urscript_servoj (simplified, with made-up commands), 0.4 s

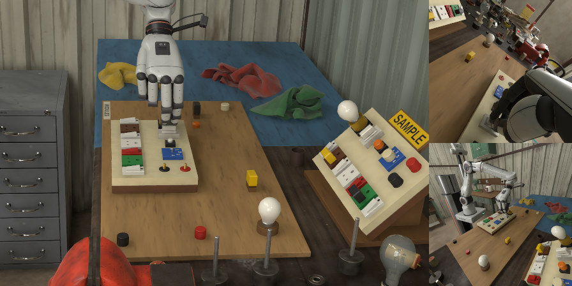R joints -7 21 91 -67 102 89, 600 -67 103, 1 -1 -100, -25 -97 1, 0, tips 21 60 176, 33 73 176, 8 71 176, -14 60 82, -31 58 74. Torso joints 330. Base. Camera 56 -1556 755, 37 83 -41, 92 -38 6
servoj([-0.1280, 0.3583, 1.5924, -1.1656, 1.7870, 1.5467])
rq_move(255)
set_thumb([0.021, 0.060, 0.176])
set_index([0.033, 0.073, 0.176])
set_middle([0.008, 0.071, 0.176])
set_ring([-0.014, 0.060, 0.082])
set_little([-0.031, 0.058, 0.074])
set_torso([0.330])
set_base([0.000, 0.000, 0.0000])

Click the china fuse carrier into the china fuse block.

servoj([-0.1282, 0.3604, 1.5866, -1.1585, 1.7945, 1.5311])
rq_move(254)
set_thumb([0.022, 0.062, 0.174])
set_index([0.034, 0.076, 0.177])
set_middle([0.009, 0.075, 0.176])
set_ring([-0.014, 0.059, 0.085])
set_little([-0.030, 0.058, 0.077])
set_torso([0.329])
set_base([0.000, 0.000, 0.0003])
